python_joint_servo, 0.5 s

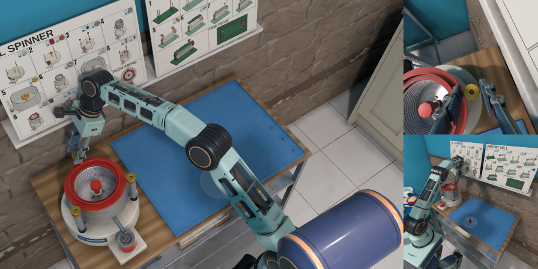R joints 4 50 14 47 9 74 -67, 715 123 237, 13 35 -93, 94 -35 0, 36. Torso joints 303. Base. Camera -3 525 1445, 32 -48 -82, -78 -62 6
arm.servo_j([0.063, 0.874, 0.245, 0.827, 0.164, 1.288, -1.166])
arm.gripper.move(0.036)
torso.move(0.303)
base.move(0.000, 0.000, 0.000)

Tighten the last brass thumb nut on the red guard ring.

arm.servo_j([0.062, 0.881, 0.248, 0.816, 0.162, 1.299, -1.181])
arm.gripper.move(0.000)
